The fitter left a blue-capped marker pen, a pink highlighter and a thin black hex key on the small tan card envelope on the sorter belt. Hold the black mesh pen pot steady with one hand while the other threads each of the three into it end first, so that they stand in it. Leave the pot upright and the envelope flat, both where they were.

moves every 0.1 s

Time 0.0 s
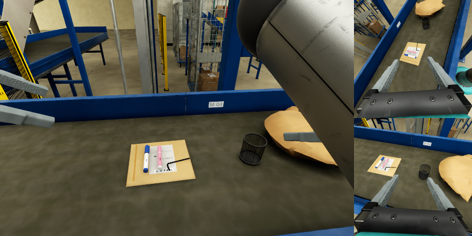C531 R568559330471558576595507531080e524500298 L443536319555564554553523418080e384545247

R500500500500500500460 L500500500500500500460
R501503505502498501460e508498501 L503503504498497501460
R502507513506495502460e519500505 L509508509496491502460
R504514525510492503463e528510511 L517514516493485502461
R506521536512491504500e534521515 L523519522490479502500
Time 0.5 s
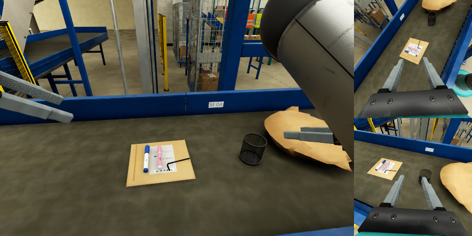C531 R569563338462548579591507540044e532502301 L448541324544570556565518426048e386545253

R508527543511494503500e529526514 L528524527488476503500
R511530547509499501500e522526511 L532528531487474502500
R513532547504506498500e509524508 L533531531488474501500
R514534548498512496500e496519505 L534533530489476500500e540500543
R514534546493518495500e485514503 L533535530490480499500e536499534
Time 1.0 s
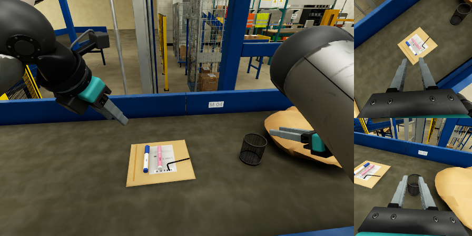C531 R576580364469543585594503533030e541515306 L466558341516584552591508460032e405545280

R515531541489522494500e477511501 L531537530492485498500
R513525531489521495500e476506499 L529539529494490498500
R509518521490517497500 L529542529496495497500
R506510512493511498500 L527544529500502497500
R503503504 L525546528503509496500
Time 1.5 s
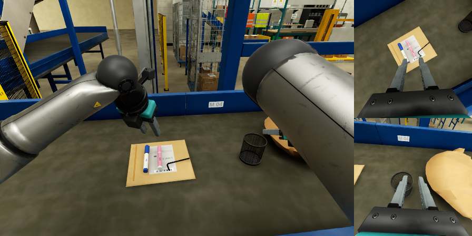C531 R581590376496557582600500505030e532518306 L482580356514587547595502468032e422550290

L521547526506517495500
R500500500 L518547523508524494500
L513543518509527493500
L508535513509526492500
L505527509508524492500
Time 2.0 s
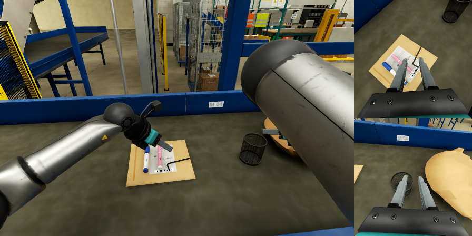C531 R581590376496557582600500505030e531518306 L490602366544577545572499431032e423563286

L502522507507522493500
L501518505506519494500
L501516503506518493500
L501514501505517494500
L500513501503515495500
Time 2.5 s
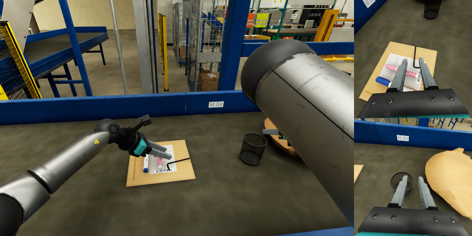C531 R581590376496557582600500505030e531518306 L491611368567566533544499410032e426568285

L501508501502510497500
L501503500502504499500
L500500500501501500500
hold
L500500500500500500493
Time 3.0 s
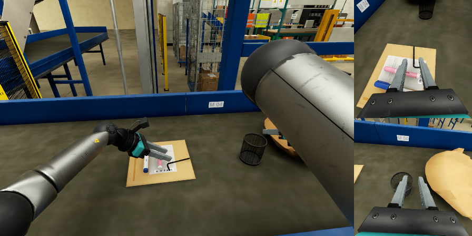C531 R581590376496557582600500505030e531518306 L491613368571564529538500408031e430568286

R500503504 L502505501
R499507511 L506513502
R499515515 L509518503500501500500
R499521515 L507519503
R499522510 L504517501
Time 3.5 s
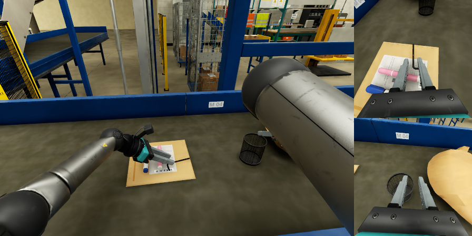C531 R580598383496557582600500505030e533524307 L494620369571564529537500407025e435569287

R500518505 L501514500500500500476
R500515501 L500509500
R500513501e505507501
R500510500
hold
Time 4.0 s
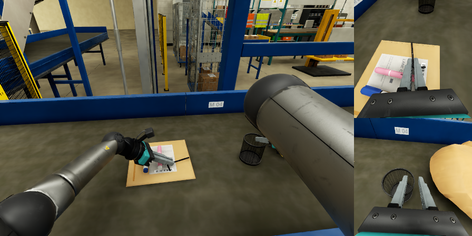C531 R580604383496557582600500505030e535529308 L495622369572564529537500407005e437570288

hold
R500500501500500500470
hold
hold
hold
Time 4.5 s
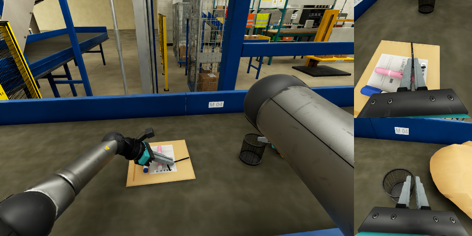C531 R580604384496557582600500505009e535530308 L495622369572564529537500407005e438570288

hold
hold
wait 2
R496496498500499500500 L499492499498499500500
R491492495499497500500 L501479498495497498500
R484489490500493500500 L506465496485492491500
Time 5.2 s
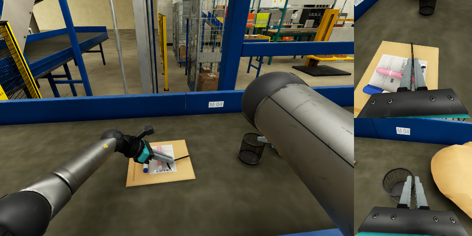C531 R578603382494558582600500507008e534528308 L495618369572564528539497408005e435569287

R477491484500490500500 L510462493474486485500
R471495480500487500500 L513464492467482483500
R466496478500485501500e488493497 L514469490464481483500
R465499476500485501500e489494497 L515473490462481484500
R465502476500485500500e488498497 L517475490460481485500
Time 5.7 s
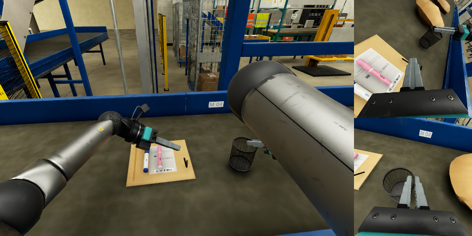C531 R562600371475557578595500530008e527524307 L502600364582555517554436446000e434564290

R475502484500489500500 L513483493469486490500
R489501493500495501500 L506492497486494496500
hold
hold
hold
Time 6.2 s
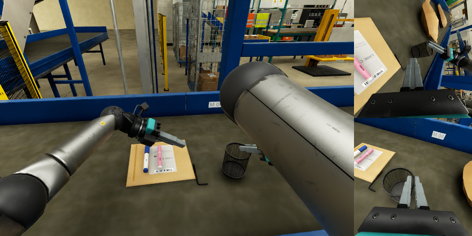C531 R556601367467557575592500540008e525525306 L505596363585552512553420473000e435563291

R493500495500497500500 L501502500497494506526
R486501490500494500500 L502504500495487512500
R485503489500493500500 L503505500494484515500
R488506491500494500500 L503507499493482516500
R493509494500496500500 L504507498493481517500
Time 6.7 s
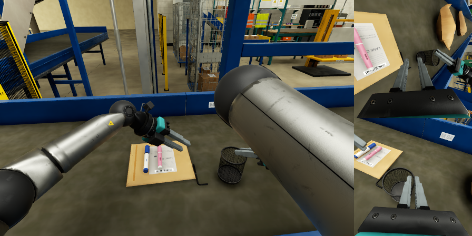C531 R550602363461557572588500548008e523526306 L507598362567570524573432494026e430560291

R496508497 L504508496494481517500
R498504499 L506511493494479517500
L509515489496479519500
L513521482505484521500
R501500500 L517525476514491524500
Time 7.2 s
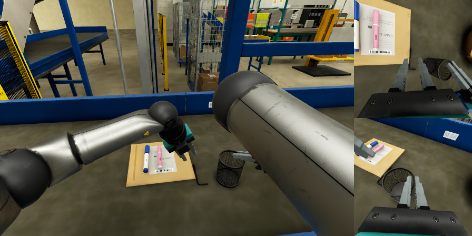C531 R549605362460557571587500549008e522528306 L511606357527588539589462525026e439554295

L516524476521500526500
L513520480524508527500
L509514485520509524500
R500500500 L505507491513506517500
L502503496506503509500e513497501
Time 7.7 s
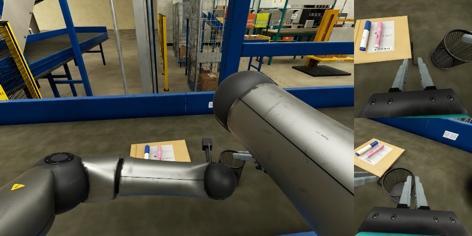C531 R549605362460557571587500549008e523528306 L517615347496573568600497509026e454557296

L500501499
hold
hold
L499508505501500501494e503500500
L499516509502500501500e507497501
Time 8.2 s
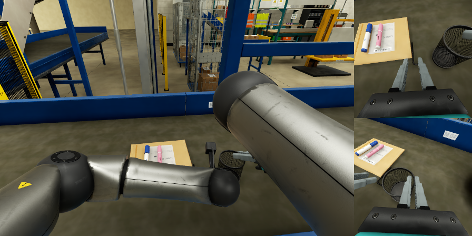C531 R549605362460557571587500549008e523528306 L517617347494571570600500508026e456556296

L500518509502500500500e509496501
L499517506502500500500e508498500
L500515503e506502499
L500512501e503504498
L500507500
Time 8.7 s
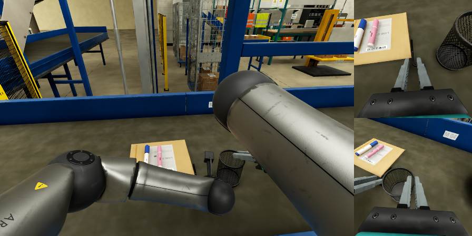C531 R549605362460557571587500549008e522528306 L516625350494569572600500508020e459556296

L500503500500500500480
hold
hold
hold
hold
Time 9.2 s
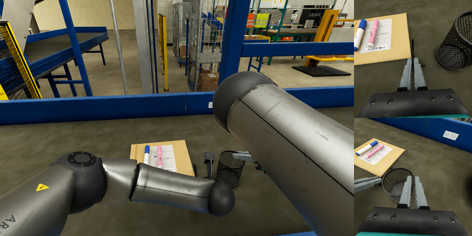C531 R549605362460557571587500549008e523528306 L517625350494569573600500508005e460556296

hold
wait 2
L500493500499500499500
L501481500499501497500
L503465502500504489500
L506457501501506480500
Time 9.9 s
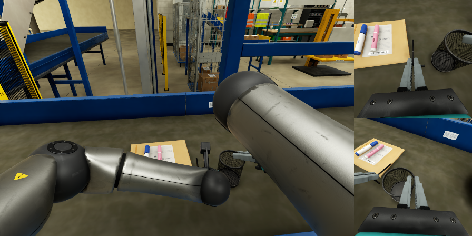C531 R549605362460557571587500549008e522528306 L517615350505569572599489504005e454552297

L511456501497506470500
L514458501492505463500e450493494
L514463500487503462500e459496492
L514468499481500463500e468499491
L515473499476496466500e482500494
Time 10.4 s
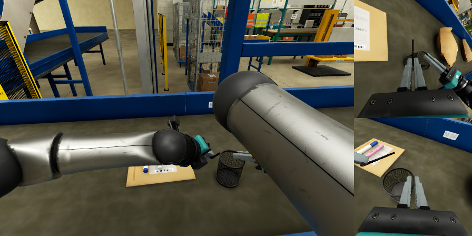C531 R549605362460557571587500549008e523528306 L525594350553565555571431513005e431548295

L514476499473494470500e491499497
L514479499470492473500e498497500
L513481500467490477500e505500502
L514482499465488480500
L513485498464486482500
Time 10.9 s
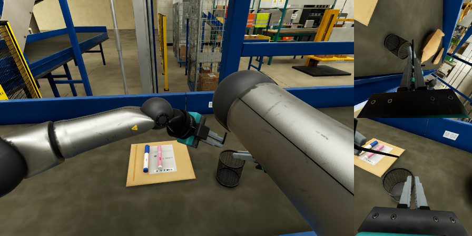C531 R549604362460557571587500549008e522527306 L532583350574561529529432568005e431547295

L514487499464484484500
L514488501464482487500
L515490501465481489500
L515492502467481491500
L512496502474484493500
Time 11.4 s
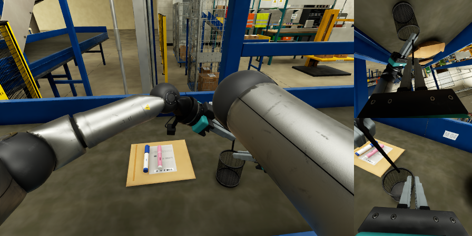C531 R549604362460557571587500549008e522527306 L540577351579559517489487599005e440547297

L510498502482487495500
L505500501490493498500
hold
L500501500500500500500
L500500500
L501501500500500501500
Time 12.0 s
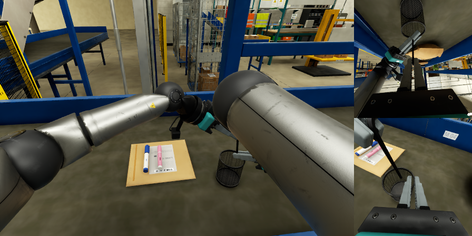C531 R549604362460557571587500549008e522527306 L542577351579559516480500598005e443547298

L504508501499500506500
L509516502498500512500
L510525503497500516500
L508533503496500516500
L503537503498500511500
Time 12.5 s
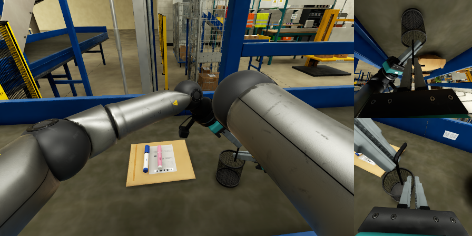C531 R549604362460557571587500549008e522527306 L546588352565575513480500598005e457543299

L499537502
L497532502
L498525501
L499518501
L499513500
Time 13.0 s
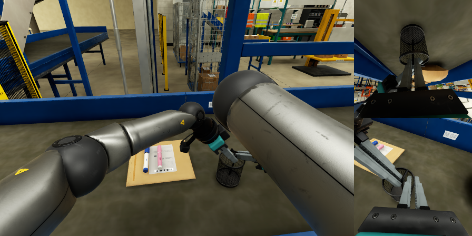C531 R549604362460557571587500549008e522527306 L545604353562577513480500598005e461550297

L499507500
hold
hold
hold
L500500500500500500510
L500500500500500500509
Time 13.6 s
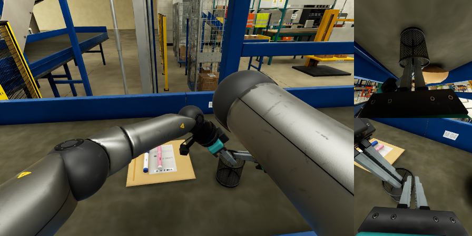C531 R549604362460557571587500549008e522527306 L545605353562577513480500598008e461551297

hold
hold
L496496499
L489489498
L480480498501500500500
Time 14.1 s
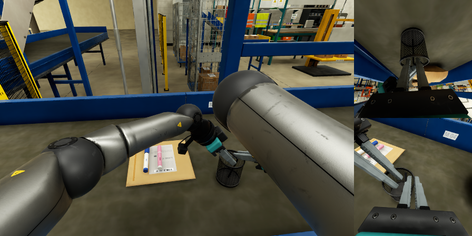C531 R549604362460557571587500549008e522527306 L543603352562577513480500598014e457550298

L473473497503501500500
L472475502513504502500
L474486511527509506500
L477498516535512510526
L477503516537513515500
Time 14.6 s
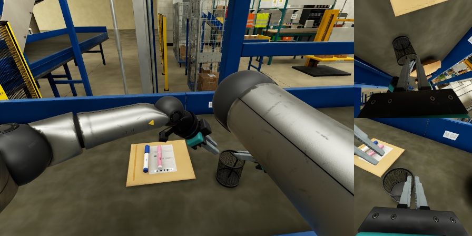C531 R549604362460557571587500549008e522527306 L529594356558574534493464593014e438544298

L476506514535513521500
L474508512532513525500
L472510510529513529500
L470510509526512532500e500491501
L469510507522512534500e502486502
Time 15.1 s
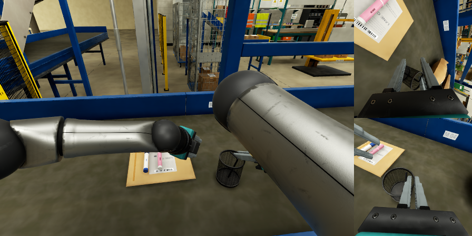C531 R549605362460557571587500549008e523528306 L514599362536568564542427554040e433540297

L468512504518513537500e506484503
L466514502513513539500e508484503
L465514501509513539500e510485503
Re500501500 L463516498506513538500e510485503
L464516496502513535500e510485502
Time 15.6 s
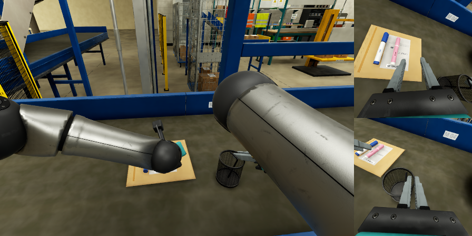C531 R549605362460557571587500549008e522528306 L495607363506566575593468521040e437531298

Re501497500 L468515495499510529500
L476513496499507519500
L486509497499504510500
L494504498499501504500
hold
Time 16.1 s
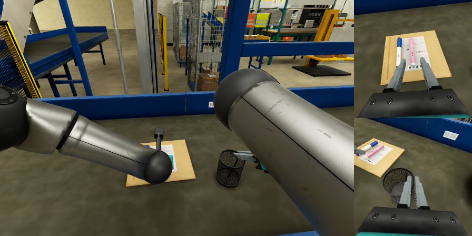C531 R549604362460557571587500549008e523527306 L484612361493567574600500509040e439529298

L500500500
hold
L499504503
L499511507500499500500
L499517509
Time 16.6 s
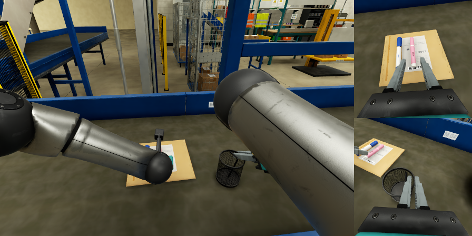C531 R549604362460557571587500549008e523527306 L483615363492567574600500510040e439531299

L499519508
L499517505
L500514502
L500509500
Le502499500
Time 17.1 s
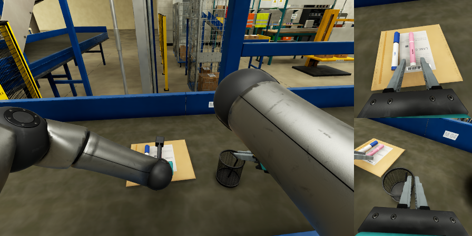C531 R549604362460557571587500549008e523527306 L483622365493567574600500510040e441538299

hold
hold
L500501500500500500460
L500500500
hold
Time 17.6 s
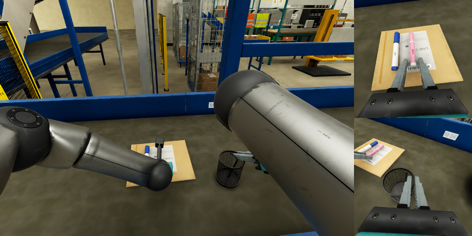C531 R549605362460557571587500549008e523527306 L483623365493567574600500510025e442537299

hold
hold
hold
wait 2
L501489500500499499500
L504476499500498496500
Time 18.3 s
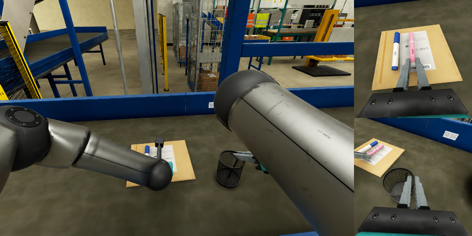C531 R549605362460557571587500549008e523527306 L483621365493567574599500510015e441536299

L513465497500496486500
L523459495500492475500e482483496
L532457493498488466500e479486494
L537460491495487461500e480496494
L538463490492486459500e481503494
